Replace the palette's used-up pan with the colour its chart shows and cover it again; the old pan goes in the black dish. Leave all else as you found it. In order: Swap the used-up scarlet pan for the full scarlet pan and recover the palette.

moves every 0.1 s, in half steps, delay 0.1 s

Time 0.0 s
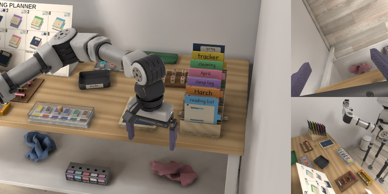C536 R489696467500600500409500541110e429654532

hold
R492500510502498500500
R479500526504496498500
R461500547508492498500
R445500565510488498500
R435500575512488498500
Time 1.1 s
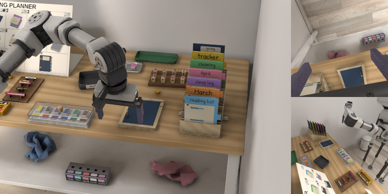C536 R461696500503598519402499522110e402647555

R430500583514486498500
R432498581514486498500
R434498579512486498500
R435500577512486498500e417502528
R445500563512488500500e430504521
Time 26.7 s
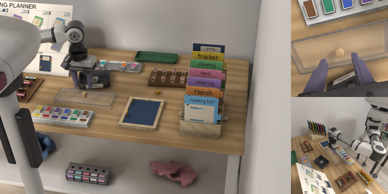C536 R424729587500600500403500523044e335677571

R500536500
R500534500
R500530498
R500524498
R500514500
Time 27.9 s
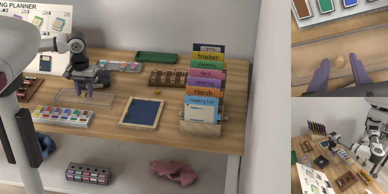C536 R425739587500600500403500523023e335681571

hold
hold
hold
R500478500
R496456496500500500490
R482442478
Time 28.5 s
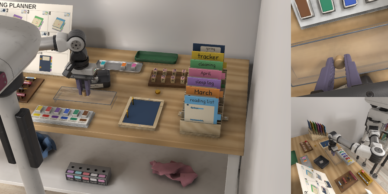C536 R424734586500600500403500523019e335679571

R465440459e466478479
R449458439
R439484425
R435498423
R439506429
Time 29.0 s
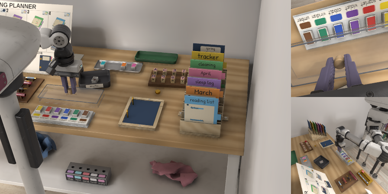C536 R411726570500600501403500523019e321676561

R459518449
R479526472
R492520490
hold
hold
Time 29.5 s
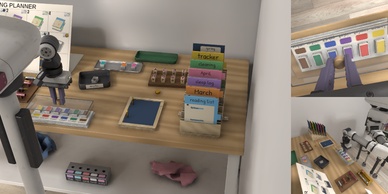C536 R405730563500600500403500523019e315679556

hold
R500514500
R500528500
R500530500
R498522500
R498518500
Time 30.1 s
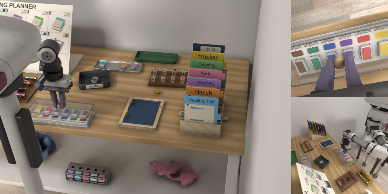C536 R405735563500600500403500523019e314681555

R500516500
R502510500
hold
hold
R500504500500500500525
hold
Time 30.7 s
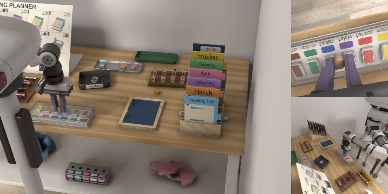C536 R404737563500600500403500523019e314682555

hold
hold
hold
hold
R500490500
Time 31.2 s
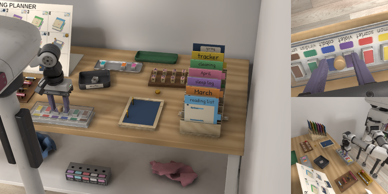C536 R405738563500600500403500523044e314682555

R500474500
R500454500500500500526
R500434500
R500424500e504470504
R500422500
